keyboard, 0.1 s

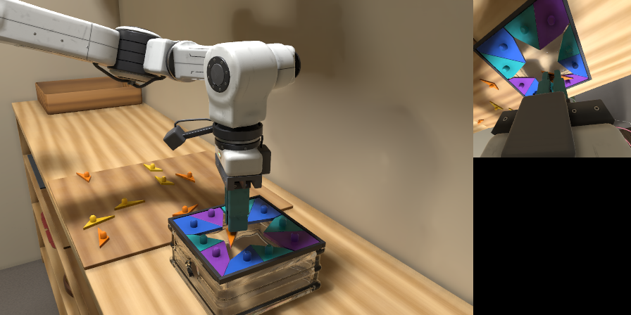R 5 316 547, 1 100 0, 21 0 -98, 11. Base. Camera 440, 1 37 93, 100 -2 0

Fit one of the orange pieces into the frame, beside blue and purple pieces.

> f2 x11
